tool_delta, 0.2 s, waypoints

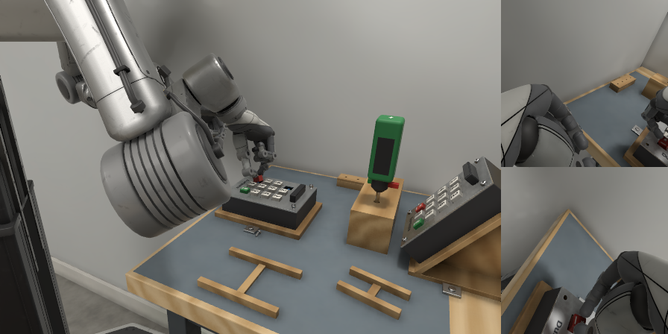R 19 286 682, 19 94 -29, 62 11 78, 1, tips 18 38 122, 19 64 125, 7 48 73, -11 44 65. L -94 251 817, 32 69 -65, -85 -9 -52, 3, tips 17 -36 122, 18 -65 124, 7 -47 81, -11 -44 71. Base. Camera 1230, 0 36 93, 100 -1 0

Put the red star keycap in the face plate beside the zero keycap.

R499498501497503502499t500504499i501495497m500500499r500500500 L500500500500500500501t500501500i500500500m500500500r500500501 B500500500
